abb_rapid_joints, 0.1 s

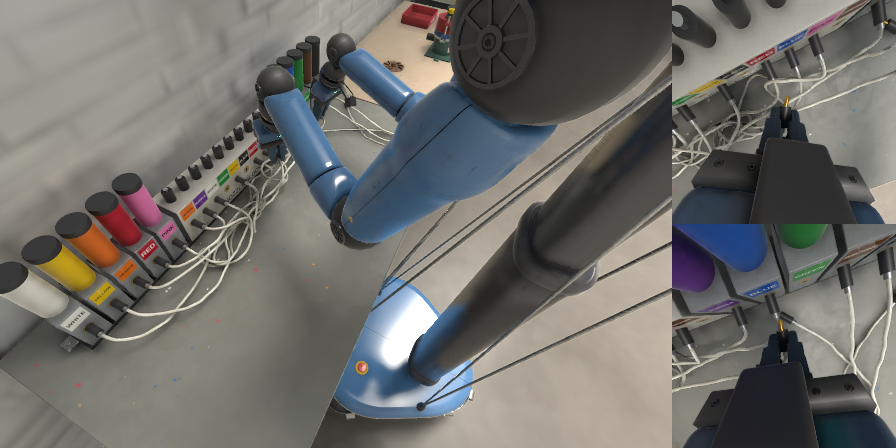R joints 9 6 103 1 -90 -2, 530 -287 935, 31 -4 -95, -12 -99 0, 14. L joints -30 15 96 1 -97 -4, 508 -35 961, 21 -14 -97, -56 -83 0, 14. Torso joints 775. Base. Camera 99 460 1507, 25 -55 -80, -88 -47 5
T_ROB_R: MoveAbsJ [9.4,5.6,102.8,0.8,-90.0,-2.3], vmax, fine, tool0;
T_ROB_R: g_MoveTo 14.2;
T_ROB_L: MoveAbsJ [-29.9,15.3,95.6,1.0,-96.5,-4.1], vmax, fine, tool0;
T_ROB_L: g_MoveTo 13.8;
Set_torso [775.0];
Set_base [0.0,0.0,0.0];

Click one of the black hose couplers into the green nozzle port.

T_ROB_R: MoveAbsJ [12.4,7.2,100.4,2.7,-89.4,-8.0], vmax, fine, tool0;
T_ROB_R: g_MoveTo 0.2;
T_ROB_L: MoveAbsJ [-28.6,12.8,98.2,-4.5,-93.2,11.9], vmax, fine, tool0;
T_ROB_L: g_MoveTo 0.2;
